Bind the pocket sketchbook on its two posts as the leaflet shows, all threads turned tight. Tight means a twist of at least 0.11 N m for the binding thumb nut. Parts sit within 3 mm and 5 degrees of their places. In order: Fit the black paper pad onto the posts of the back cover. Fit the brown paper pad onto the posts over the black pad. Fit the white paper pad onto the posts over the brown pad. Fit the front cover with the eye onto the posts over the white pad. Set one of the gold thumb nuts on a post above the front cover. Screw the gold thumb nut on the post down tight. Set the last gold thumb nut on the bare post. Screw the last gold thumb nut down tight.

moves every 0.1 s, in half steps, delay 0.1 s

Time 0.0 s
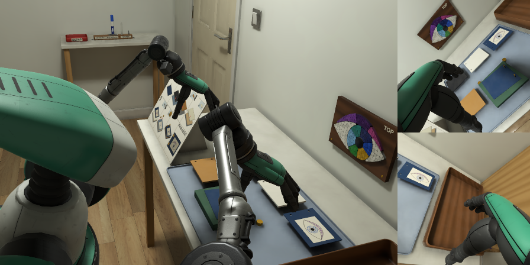C527 R537622415500600499600500510096t515488623i521606624m504606625r487607622l472604602e510591328 L500614507500600500400500490096t515512623i521394624m504394625r487393622l472396602e416623512

hold
R497492500 L497492500
R497474500e490472498 L494476500e511492500
R496456498500500497500e482448498 L494458500500500497500e514480501
R494444500e476436498 L496444498e510460499
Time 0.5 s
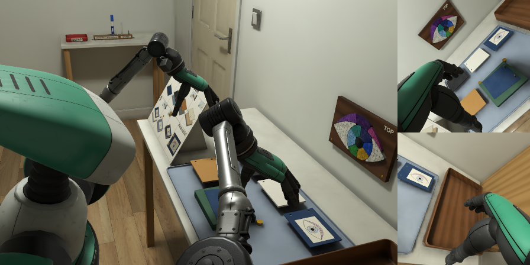C527 R537618415500600499600500510096t515488623i521606624m504606625r487607622l472604602e509589329 L500611507500600499400500490096t515512623i521394624m504394625r487393622l472396602e417623512

R496446498e479440498 L496446498e508454500
R500450500e480444499 L500448500e508454500
R506460500e483450499 L504456502e506458500
R506470500500500503500e486458499 L504466502501500501500e504466499
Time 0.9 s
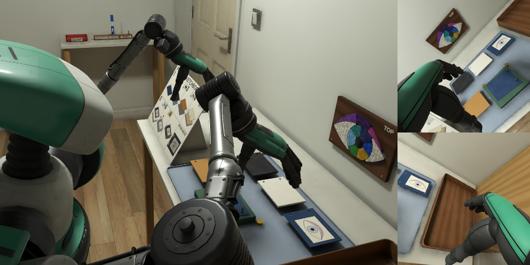C527 R536606415501600499600499510096t515488623i521606624m504606625r487607622l472604602e504576328 L499599506501600499400501490096t515512623i521394624m504394625r487393622l472396602e419614512

R503480500e489464500 L504480502e504478496
R501494499e493480498 L503494500e504496496
Le509506498
L501504499499500501500
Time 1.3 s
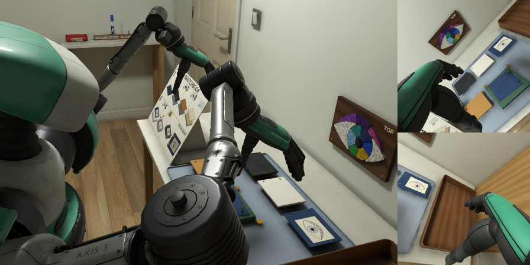C527 R537604415500600499600500510096t515488623i521606624m504606625r487607622l472604602e502568328 L500596507501600500400500490096t515512623i521394624m504394625r487393622l472396602e420608511

hold
R500496500
L497496500 B500501501
B500505505
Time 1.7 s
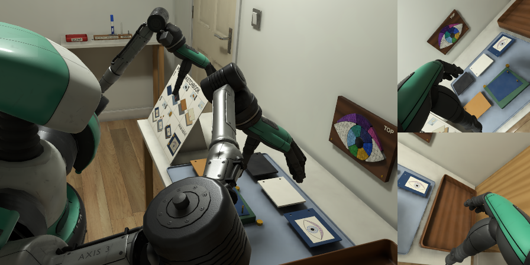C527 R538604415500600499600500510096t515488623i521606624m504606625r487607622l472604602e502568328 L501596506500600499400500490096t515512623i521394624m504394625r487393622l472396602e421609511

R499498501 B501511511
B501518518
B502525525
B502532531
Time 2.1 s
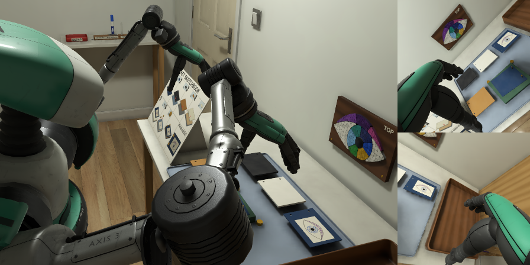C527 R536604425500600500599500514096t515488623i521606624m504606625r487607622l472604602e503568335 L495596515500600500401500486096t515512623i521394624m504394625r487393622l472396602e416609516

L497500506 B502538537
B502544542
B502548547
B502551551
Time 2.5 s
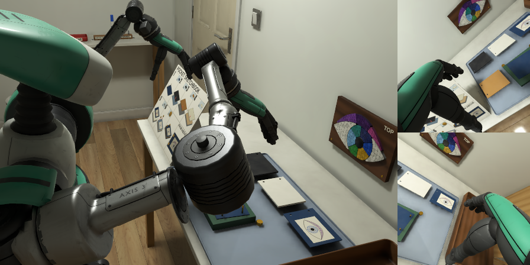C527 R529604456500600500597500525096t515488623i521606624m504606625r487607622l472604602e507568361 L478596541500600500403500475096t515512623i521394624m504394625r487393622l472396602e401609531

B502554554
B502557557
B501559558
B501559558
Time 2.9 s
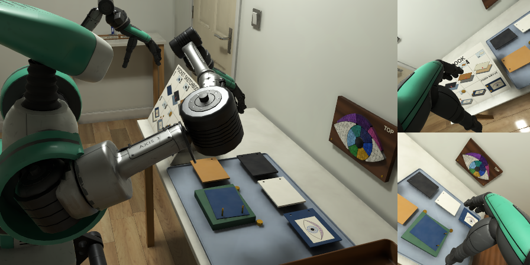C527 R513604498500600499591500541096t515488623i521606624m504606625r487607622l472604602e507568399 L449596573500600499409500459096t515512623i521394624m504394625r487393622l472396602e375609550

B502559558
B502558557
B502555555
B502552551
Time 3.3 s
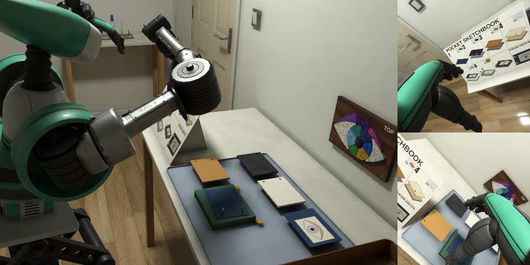C527 R489604539500600499583500556096t515488623i521606624m504606625r487607622l472604602e500568441 L412596602501600499417500444096t515512623i521394624m504394625r487393622l472396602e344609566

B502548548
B502544544
B502539539
B502533532
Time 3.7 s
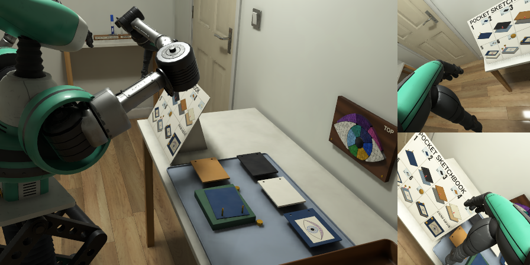C527 R464604568500600499574500567096t515488623i521606624m504606625r487607622l472604602e489568474 L380596619501600499426500433096t515512623i521394624m504394625r487393622l472396602e316609574

B502527526
B501520520
B501513513
B500506506
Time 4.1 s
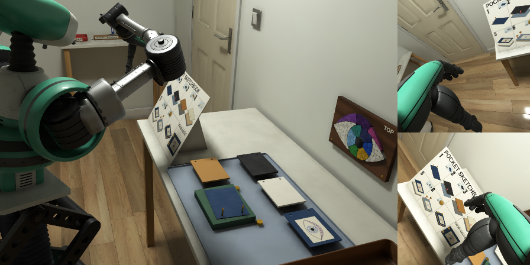C527 R450604582501600499569500573096t515488623i521606624m504606625r487607622l472604602e481568492 L362596627501600499431500428096t515512623i521394624m504394625r487393622l472396602e300609578

hold
hold
hold
hold
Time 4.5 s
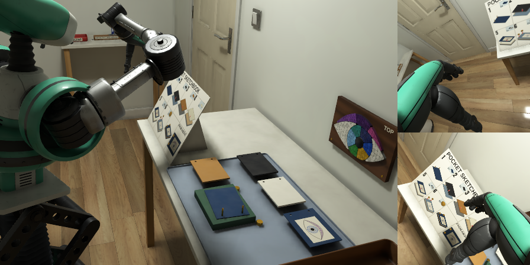C527 R449603582500600500568500573096t515488623i521606624m504606625r487607622l472604602e479568494 L361596626501600500431500427096t515512623i521394624m504394625r487393622l472396602e298609578

hold
Ri500501500
Rt500495498i500507497m500503498r500501499
Rt500487494i500513493m500511494r500507496l500503498
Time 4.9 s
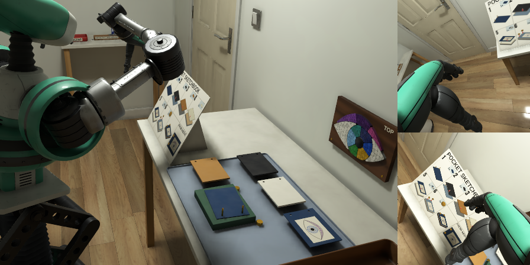C527 R449604582500600499568500573096t515488623i521606624m504606625r487607622l472604602e479568494 L361596627501600500431500427096t515512623i521394624m504394625r487393622l472396602e298609578

Rt500481488i500519488m500517489r500515491l499509494
Rt501481486i500518486m500516488r500517489l498517486
Rt499489490i500512489r500516488l498517484
Rt500495495i500507493m500508493
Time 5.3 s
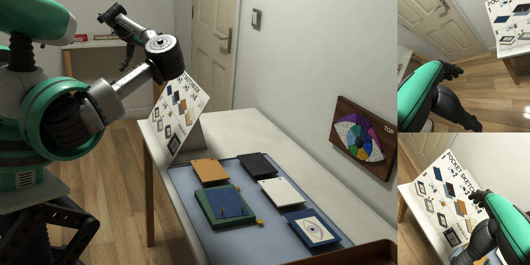C527 R449604582500600499568500573096t516467610i521625612m504624613r487623611l471617593e479568494 L361596627501600500431500427096t515512623i521394624m504394625r487393622l472396602e298609578

Rt500498497r500506495l499505494
hold
R509504498t500504504i500494505m500495505r500494505l501497504
R526514493500504500500t500511509i500488509m500489509r500489509l502492509
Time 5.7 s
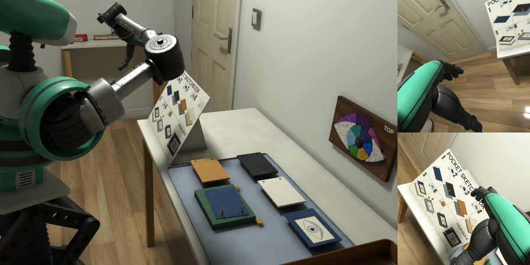C527 R449604582500600499568500573096t515464606i521630607m504630608r487631605l469624584e479568494 L361596627501600500431500427096t515512623i521394624m504394625r487393622l472396602e298609578

R550526486500508500500t500507506i500497501m500499500r500494505l502496505
R572536480500510500500t500498498i500499501m500499501
R587546477501510501500t499500500i500497503m500496503r500497502l501497502
R593550474503510500500t500501501i500497503m500496504
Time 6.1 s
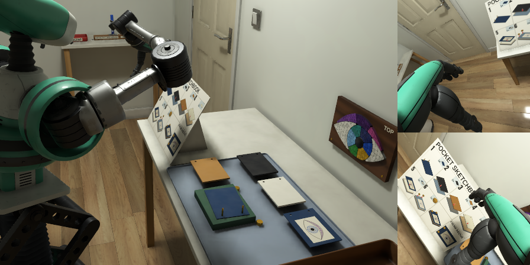C527 R461610579500600500572500569096t515469611i521624612m504625613r487623612l471619591e484571489 L361596627501600500431500427096t515512623i521394624m504394625r487393622l472396602e298609578

R593550474501512499500i500496503m500496503l500498502
R593548474501512499500t500503501
R594550476500512500500t500503502
R594550476500512500500t500506503i500495502m500497501
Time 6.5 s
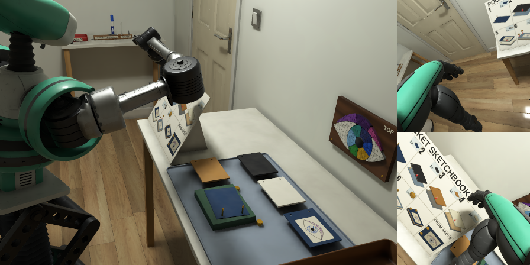C527 R482621573500600501578499563096t515474615i521619616m504620617r487619614l472615594e493578478 L361596627501600500431500427096t515512623i521394624m504394625r487393622l472396602e298609578

R596550474501514499500t500500501i500499500m500499500
R596550474501514499500i500501500
R593552474500512500500t500499499m500501500
R594550476503512500500t500499499
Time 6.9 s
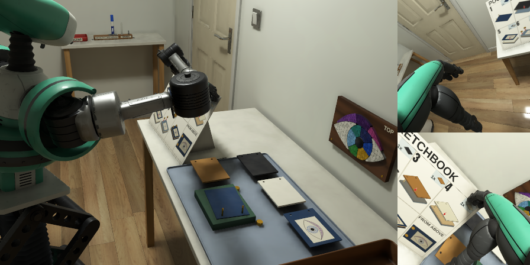C527 R502632568501600501584499555096t515476616i521618617m504618617r488619614l472616594e497584470 L361596627501600500431500427096t515512623i521394624m504394625r487393622l472396602e298609578

R596550474501512499500
R596552474500512500500
R594550476503514500500
R594550476503514500500
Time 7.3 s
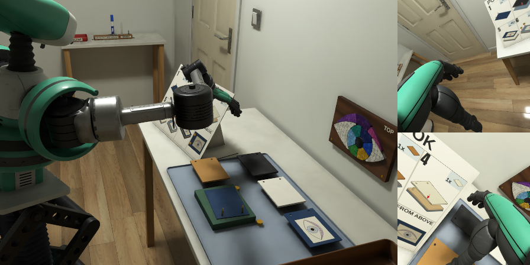C527 R523643562501600502588499547096t515475616i521618617m504619618r487619614l472616594e499589464 L361596627501600500431500427096t515512623i521394624m504394625r487393622l472396602e298609578

R593550474501512499500
R593548474501512499500
R592550475501512499500
R586554478501512499500
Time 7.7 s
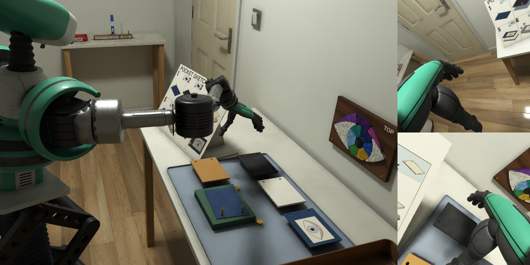C527 R543654557501600503592498539096t515475616i521618617m504619618r487619614l472616594e500595463 L361596627501600500431500427096t515512623i521394624m504394625r487393622l472396602e298609578

R570558482501510499500
R547562489501506499500
R526562495
R510554499
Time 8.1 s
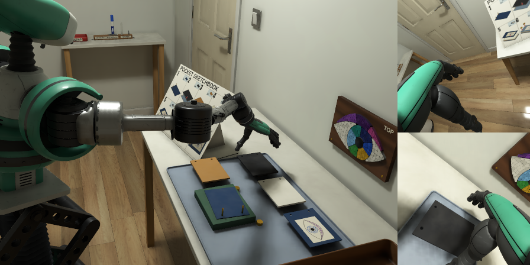C527 R557668553501600503594498533096t515475616i521618617m504619618r487619614l472616594e499601466 L361596627501600500431500427096t515512623i521394624m504394625r487393622l472396602e298609578

R501538499
R500518500
R499504501
hold
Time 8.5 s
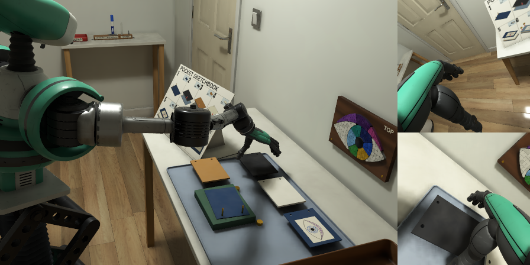C527 R558675553501600503594498533096t515475616i521618617m504619618r487619614l472616594e498605468 L361596627501600500431500427096t515512623i521394624m504394625r487393622l472396602e298609578

hold
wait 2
R500496500
hold
hold
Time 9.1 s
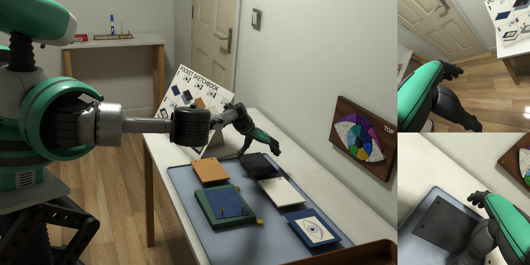C527 R557674553502600503594497533096t515475616i521618617m504619618r487619614l472616594e498605468 L361596627501600500431500427096t515512623i521394624m504394625r487393622l472396602e298609578

hold
R503516500500502500500
R506534503
R504540504
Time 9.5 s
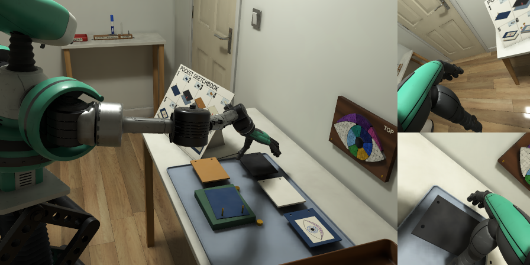C527 R558676553501600503595498532096t515475616i521618617m504619618r487619614l472616594e498605469 L361596627501600500431500427096t515512623i521394624m504394625r487393622l472396602e298609578

R503536503
R501530501
R501526499
R500516500
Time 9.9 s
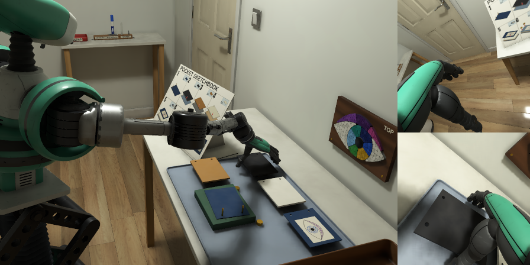C527 R558684554501600503595498532096t515475616i521618617m504619618r487619614l472616594e496609472 L361596627501600500431500427096t515512623i521394624m504394625r487393622l472396602e298609578

hold
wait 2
Rt496503502i501498502m500497502r499496502l498496504
Rt497509505i501494503m500494502r498494502
Rt497508504i502494503m499494502r497494502
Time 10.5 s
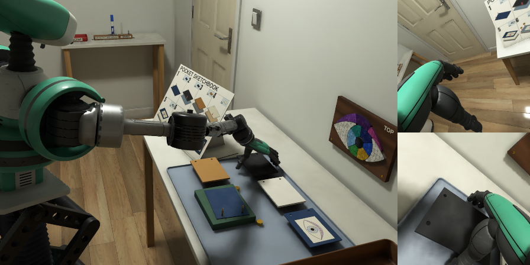C527 R558685554502600503595497532096t514476616i521618617m504618618r487618615l471615594e496610473 L361596627501600500431500427096t515512623i521394624m504394625r487393622l472396602e298609578

Rt495508503i501494502m499494501r498494502l500497502
Rt495511503i501494502m499494501r500494502l500497502
Rt494510503i500494502m500494501r500494502
Rt494509502i500494502m500495501r501494502l500498501
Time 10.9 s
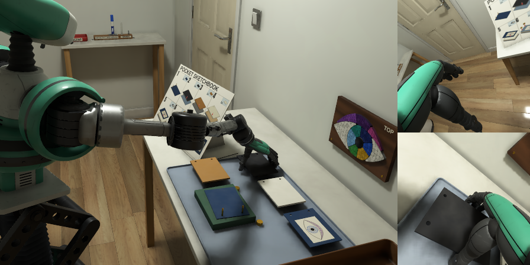C527 R558685554502600503595497532096t508487621i523610621m503610620r485610618l470610598e496610473 L361596627501600500431500427096t515512623i521394624m504394625r487393622l472396602e298609578

Rt495507501i500494501m500496501r500494501l501498501
Rt499508502i499494502m500496502r501494501l501498501
Rt502512503i499494502l501498501
Rt502513503i499494501r501494501
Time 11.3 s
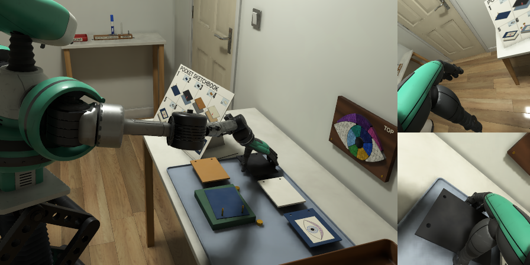C527 R558685554502600503595497532096t503492622i523605622m503605621r485605619l470607600e496610473 L361596627501600500431500427096t515512623i521394624m504394625r487393622l472396602e298609578

Rr500494501l500498501
Rt500513502i500494501m501499500l500498501
Rt499513502i500495502
hold
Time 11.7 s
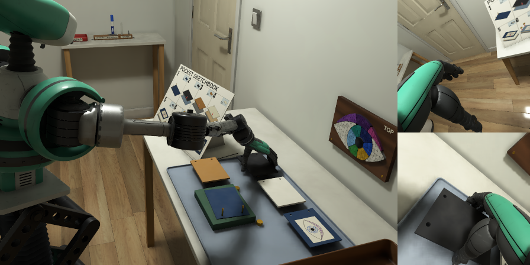C527 R558685554501600503595498532096t504492622i523605622m503605622r485605619l471605601e496610473 L361596627501600500431500427096t515512623i521394624m504394625r487393622l472396602e298609578

R500502500
hold
hold
R500480500
R501458499
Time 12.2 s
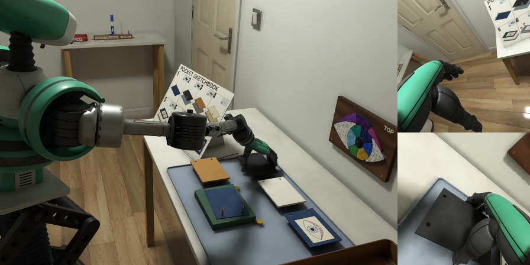C527 R558685554501600503595498532096t504492622i523606622m504605622r485605619l471604601e496610473 L361596627501600500431500427096t515512623i521394624m504394625r487393622l472396602e298609578

R499440496
R493438493500504500500
R491448484500522500500e508468485
R484464474500544500500
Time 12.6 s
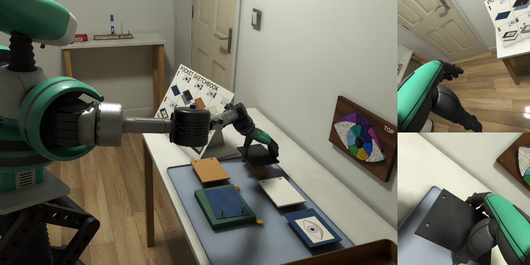C527 R558673553502600503596497529096t504492622i523605622m504605622r485605619l471604601e498605469 L361596627501600500431500427096t515512623i521394624m504394625r487393622l472396602e298609578

R477478464499570501500
R472490452499590501500
R468496448500598500500
R465498445500600500500
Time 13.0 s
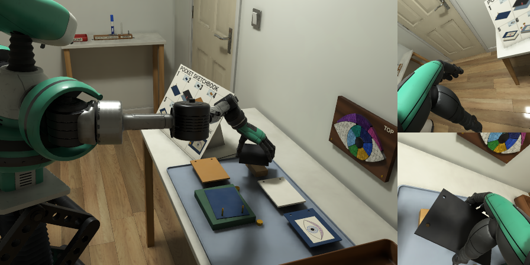C527 R553669544503600502597497474096t504492622i523605622m504605622r485605619l471604601e498601470 L361596627501600500431500427096t515512623i521394624m504394625r487393622l472396602e298609578

R465500445499600501500
R467502443497600503500
R466502442500600503500
R466502442500600503500
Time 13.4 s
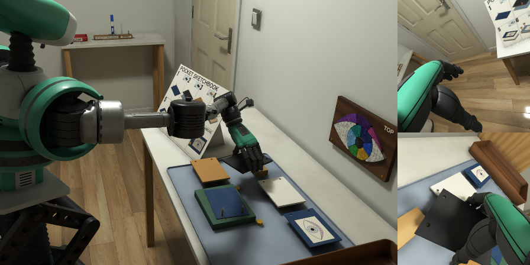C527 R546669532504600500554498416096t504492622i523605622m504605622r485605619l471604601e495604477 L361596627501600500431500427096t515512623i521394624m504394625r487393622l472396602e298609578

R466502442499602501500
R466500442499602501500e495504507
R464502441500600503500e509486492
R467500441500600503500e515480469
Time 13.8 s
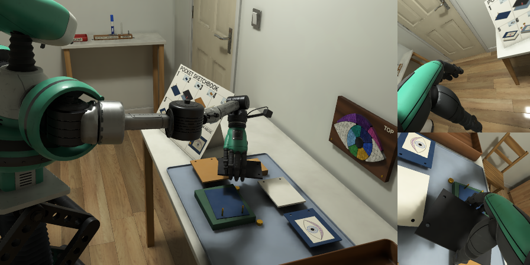C527 R538669520503600497482498402096t504492622i523605622m504605622r485605619l471604601e494606480 L361596627501600500431500427096t515512623i521394624m504394625r487393622l472396602e298609578

R467500441500600503500e522484450
R468500442500600503500e524488426
R470500446500594503500
R472504452501586504500
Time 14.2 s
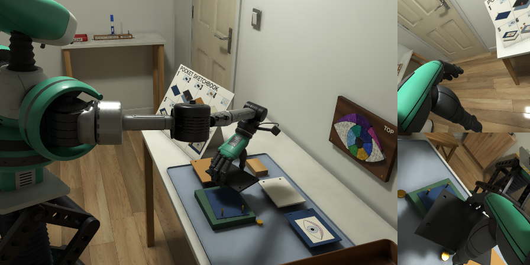C527 R531669507501600496421498439096t504492622i523605622m504605622r485605619l471604601e498602469 L361596627501600499431500427096t515512623i521394624m504394625r487393622l472396602e298609578

R479510465503564503500
R487516477501540501500
R492522488499518501500
R496526496
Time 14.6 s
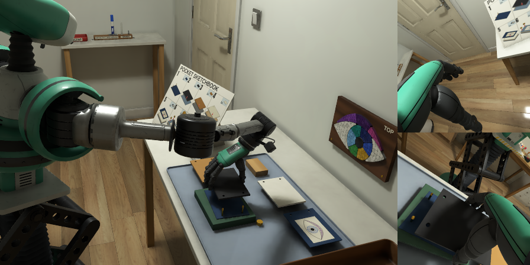C527 R527672501499600497403498475096t504492622i523605622m504605622r485605619l471604601e500603453 L361596627501600500431500427096t515512623i521394624m504394625r487393622l472396602e298609578

R500518500501500501500
R500506500
hold
hold
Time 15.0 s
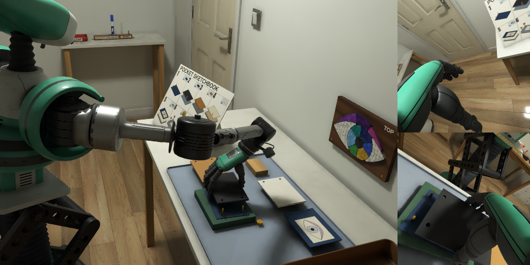C527 R527675501498600497403497476096t504492622i523605622m504605622r485605619l471604601e500605453 L361596627501600500431500427096t515512623i521394624m504394625r487393622l472396602e298609578

hold
hold
R501500486499502499500
R501500472496502496500
R501500469494502497500
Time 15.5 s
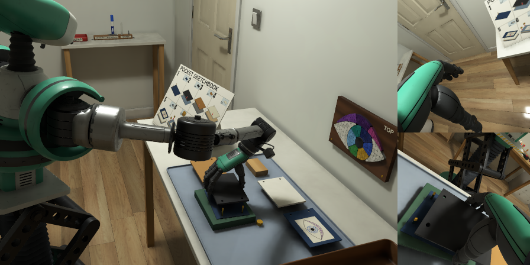C527 R527675499499600496403498476096t504492622i523605622m504605622r485605619l471604601e500605451 L361596627501600499431500427096t515512623i521394624m504394625r487393622l472396602e298609578

R501502475
R501508486499500499500
R502510496499500499500
R500512500
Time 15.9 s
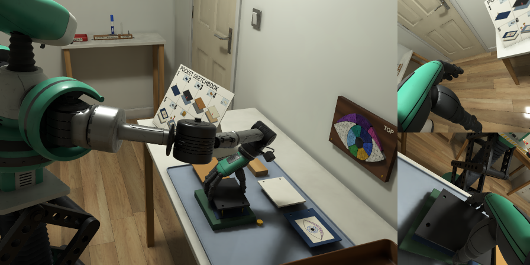C527 R528677494500600494403499477096t504492622i523605622m504605622r485605619l471604601e500604447 L361596627501600500431500427096t515512623i521394624m504394625r487393622l472396602e298609578

R500510500
R500506500
hold
hold
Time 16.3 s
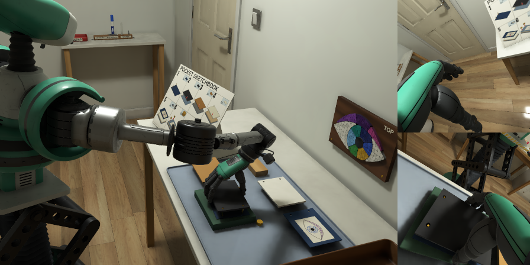C527 R528678494500600494403499477096t504492622i523605622m504605622r485605619l471604601e500605448 L361596627501600500431500427096t515512623i521394624m504394625r487393622l472396602e298609578

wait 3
R499498499
hold
R500498500
hold
hold
R500506500
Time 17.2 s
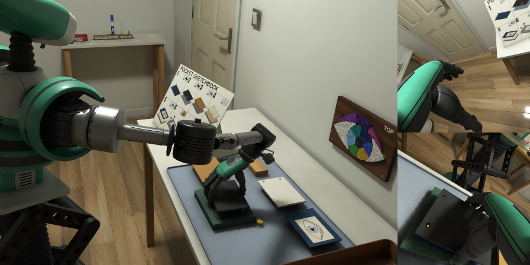C527 R528678494500600494403499477096t504492622i523605622m504605622r485605619l471604601e500605448 L361596627501600500431500427096t515512623i521394624m504394625r487393622l472396602e298609578

R500512500
R500510500
hold
hold
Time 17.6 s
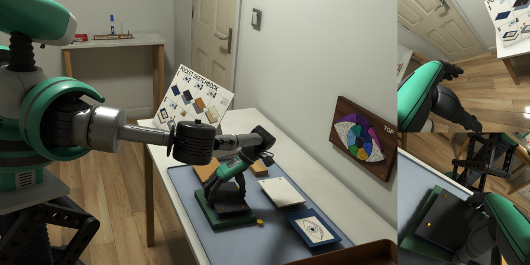C527 R528680494500600494403499477096t504492622i523605622m504605622r485605619l471604601e500606449 L361596627501600500431500427096t515512623i521394624m504394625r487393622l472396602e298609578

hold
Rt500506501i500497501m500499500r500497501l500499501
Rt500499500i500500501m500500501r500500501l500499500
Ri500501499m500501499r500501500l500501499
Rt500499500i500502499m500502499r500502500l500503498
Rt500499500i500503498m500503498r500502499l500504498
Rt500499500i500503498m500503498r500503499l500504498
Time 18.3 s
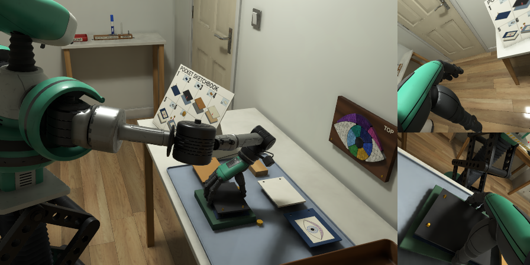C527 R528680494500600494403499477096t504490622i523607622m504606622r485607619l471605601e500606449 L361596627501600500431500427096t515512623i521394624m504394625r487393622l472396602e298609578

Rt503491497i499511493m500511494r501509497l500509494
Rt506485494i499515491m500517491r502517491l500511491
Rt508480488i499512492r502519488l499513488
Rt505490495i499507496m500506498r501502499l501503498
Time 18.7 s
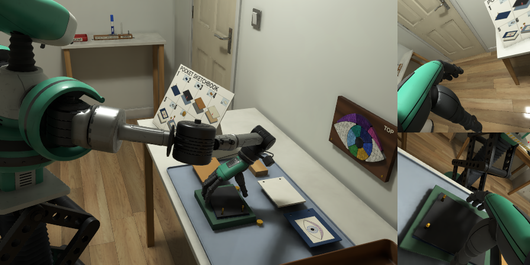C527 R528680494500600494403499477096t507481619i522618615m504618616r486617615l471615594e500606449 L361596627501600500431500427096t515512623i521394624m504394625r487393622l472396602e298609578

R500502500t505500500i499502499l501498502
Rt505504502i500499501m500498502l501495505
R500502500t504503501i500497502m500497503
R500502500t501502500i500496503m500496503
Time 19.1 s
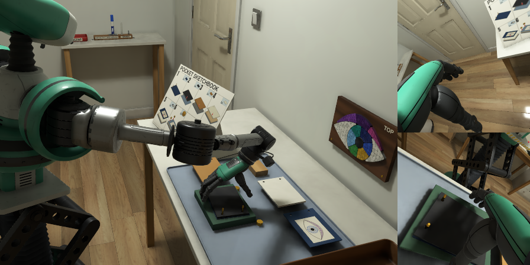C527 R528680494500600494403499477096t514473616i521624612m504624614r487620613l471617592e500606449 L361596627501600500431500427096t515512623i521394624m504394625r487393622l472396602e298609578

Rt499500500i500496503m500496503
R499494499t499501500i500497503
R499470499i500498502
R498450504501496501500
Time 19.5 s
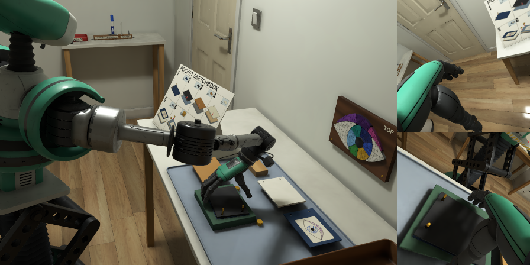C527 R528680494500600493403499477096t515475616i521620615m504619617r487619614l471616594e500606449 L361596627501600500431500427096t515512623i521394624m504394625r487393622l472396602e298609578

R497444511501488501500
R492454518500468500500
R490472528499434499500
R487486536499408499500e501474554
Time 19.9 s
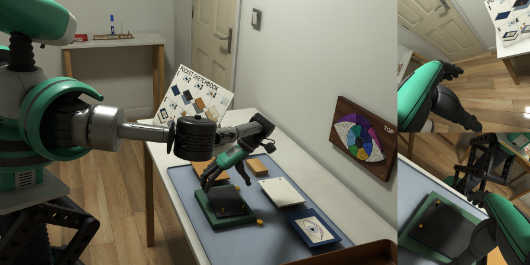C527 R527670496501600494406499466096t515476616i521619616m504619618r487619614l471616594e501602448 L361596627501600500431500427096t515512623i521394624m504394625r487393622l472396602e298609578

R484494545500398500500e498458557
R484498545500396500500e496458552
R483500543499396499500
R483498543499396499500
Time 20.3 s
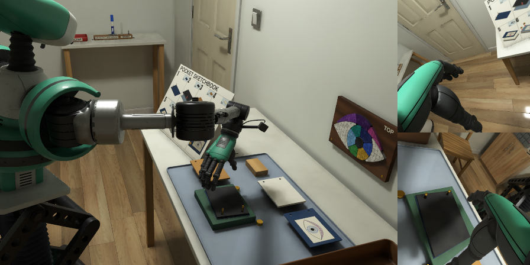C527 R524668505504600496453499412096t515476616i521618616m504619618r487619614l471616594e500595459 L361596627501600500431500427096t515512623i521394624m504394625r487393622l472396602e298609578

R484500545500396500500
R485500546500394500500
R484500545497394500500
R483498546497396500500
